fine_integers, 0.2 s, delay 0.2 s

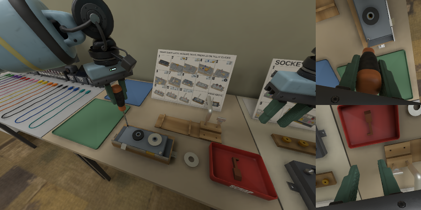R 393 -322 209, 0 0 -100, 34 94 0, 32. L 516 111 207, 1 -1 -100, -62 78 -1, 29. Base. Camera 223 -4 420, 76 -4 -65, -5 -100 0
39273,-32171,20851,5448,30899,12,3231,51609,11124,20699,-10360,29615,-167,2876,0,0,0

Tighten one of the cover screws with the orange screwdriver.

39286,-32158,20846,5448,30901,12,3231,51594,11110,20999,-10481,29638,-109,0,-3,0,0
